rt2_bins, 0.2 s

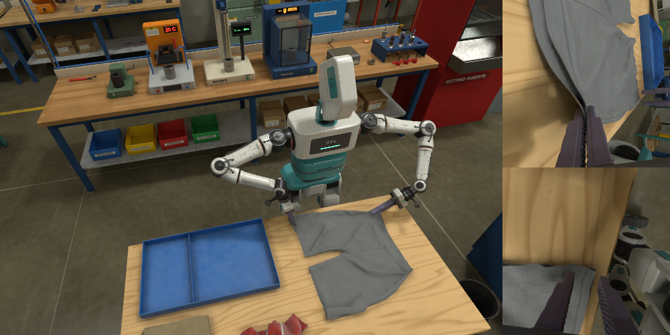R 240 -216 35, 0 25 -97, -100 0 0, 35. L 347 210 42, -1 -84 -54, 0 -54 84, 4. Base. Camera 1160 -601 1386, -70 14 -70, 24 97 -4

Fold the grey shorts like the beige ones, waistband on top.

0 127 129 124 128 128 128 185 128 128 128 128 128 128 246 128 128 128
